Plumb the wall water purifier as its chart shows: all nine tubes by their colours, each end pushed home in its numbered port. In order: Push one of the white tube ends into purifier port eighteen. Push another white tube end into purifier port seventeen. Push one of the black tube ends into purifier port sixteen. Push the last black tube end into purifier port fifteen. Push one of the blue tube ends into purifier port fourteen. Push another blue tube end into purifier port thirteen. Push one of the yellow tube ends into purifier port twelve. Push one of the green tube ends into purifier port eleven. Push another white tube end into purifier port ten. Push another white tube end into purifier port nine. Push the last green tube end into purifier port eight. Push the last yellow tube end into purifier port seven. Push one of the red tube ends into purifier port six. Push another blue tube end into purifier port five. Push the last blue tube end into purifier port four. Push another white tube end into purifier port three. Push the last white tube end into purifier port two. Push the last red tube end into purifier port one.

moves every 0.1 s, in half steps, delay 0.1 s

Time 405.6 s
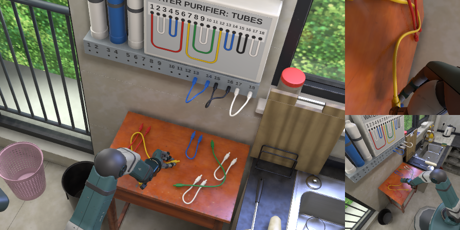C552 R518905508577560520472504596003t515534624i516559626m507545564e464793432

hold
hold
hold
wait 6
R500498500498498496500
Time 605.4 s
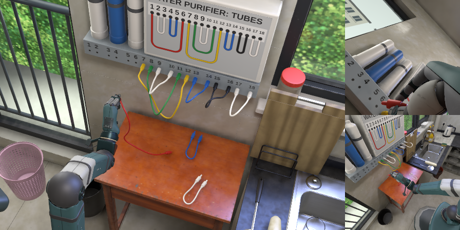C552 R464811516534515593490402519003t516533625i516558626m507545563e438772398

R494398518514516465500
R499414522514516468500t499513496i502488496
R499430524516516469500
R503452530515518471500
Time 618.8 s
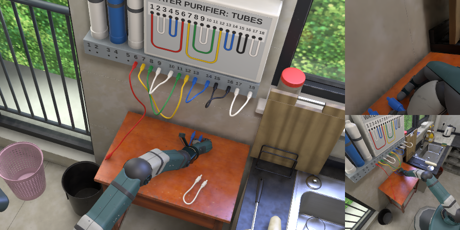C552 R551911541493560580600503506011t515529624i516565626m506544575e484824444

Ri500494500
Rt500503500i500493499
Rt500501500i500496499
Rt500505498i501494497m500500498
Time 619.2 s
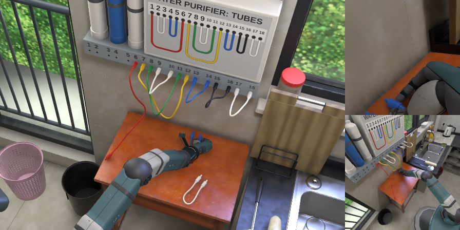C552 R551911541493559580600503506005t515531624i516560626m506544575e484824444

Rt501510497i502491496m500500497
Rm500500497
Rm500500497
Rm500500497
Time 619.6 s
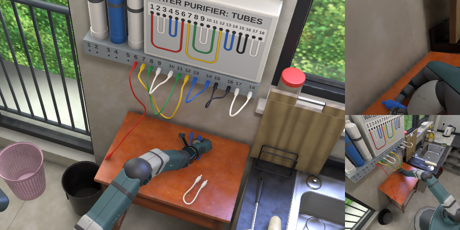C552 R551912541493560580600503506003t516532624i517557625m506544572e484824444

R498502499m500500497
R493504492507502500500m500500497
R486506485516504499500
R478508476521506499500m500500497
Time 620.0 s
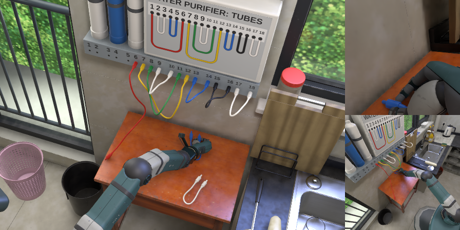C552 R550912541494557582600503505003t516533624i517558625m506544568e484824444

R475508473523506500500
R475508476520504500500m500500497
R480508483514504501500t499506498i500494498
R489506492509502502500t500502500i500498500m500500501
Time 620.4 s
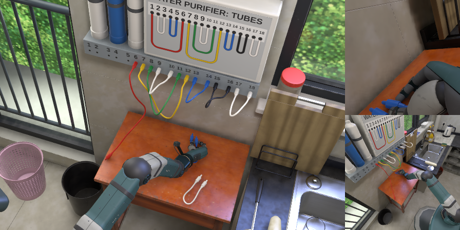C552 R546912536498545590600502502003t516533624i517558625m506544565e483823444

R495504496t500499500i500501500
Rt500496500i500503500
hold
hold
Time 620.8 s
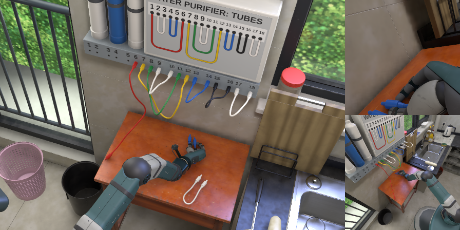C552 R545912536498542591600502501005t517531624i517560625m506544566e483823444

Ri500502500
Rt500499500i500503500
hold
Rt499498500
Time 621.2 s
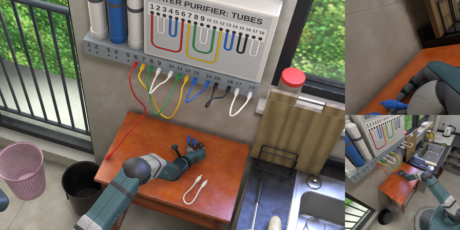C552 R545912536498542591600502501008t517530624i517561624m506544566e483823444

Ri499502501
Ri499502501
hold
hold
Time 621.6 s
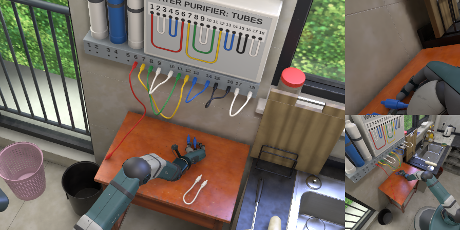C552 R545912536498542591600502501010t516528623i517562625m506544566e483823444

R498498506
R496494509500498500500t500500501i499503501
R497498510
R499504504t500501500i500499500
